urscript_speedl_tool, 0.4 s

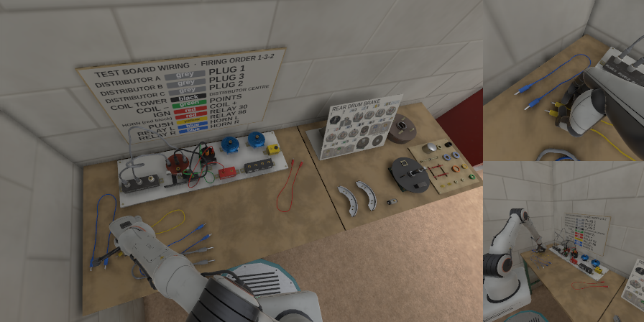R -372 989 75, -16 92 -36, -57 21 79, 0, tips 25 51 155, 26 77 156, 9 62 96, -14 58 85, -31 57 77. Base. Camera 989, 10 89 44, 99 -11 0

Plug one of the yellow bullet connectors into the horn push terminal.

speedl(in_tool([0.004, 0.001, -0.015, -0.01, 0.00, 0.00]), a=5)
rq_move(255)
set_thumb([0.000, 0.005, -0.002])
set_index([0.002, -0.004, -0.002])
set_middle([0.000, 0.001, -0.004])
set_ring([-0.001, 0.002, -0.005])
set_little([-0.001, 0.001, -0.005])
set_base([0.000, 0.000, 0.000])
